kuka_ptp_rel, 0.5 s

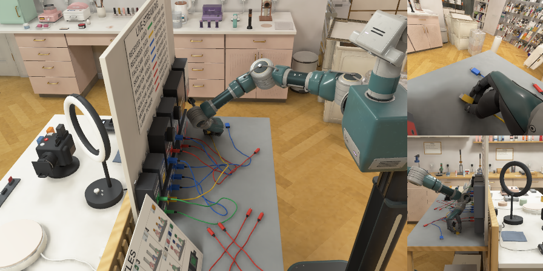R joints 85 44 -120 61 -102 97 6, 534 -470 15, 16 -40 -90, -92 -38 1, 13, tips 19 23 126, 21 55 126, 5 46 118, -9 33 68, -20 34 60. Torso joints 735. Base. Camera 576 896 972, 0 -81 -58, -100 3 -3

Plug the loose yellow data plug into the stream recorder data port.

GRIP(0.0)
SET_thumb({thumb_x 1.3, thumb_y 16.2, thumb_z -2.5})
SET_index({index_x -1.0, index_y -1.3, index_z -0.8})
SET_middle({middle_x -0.9, middle_y -1.0, middle_z 0.5})
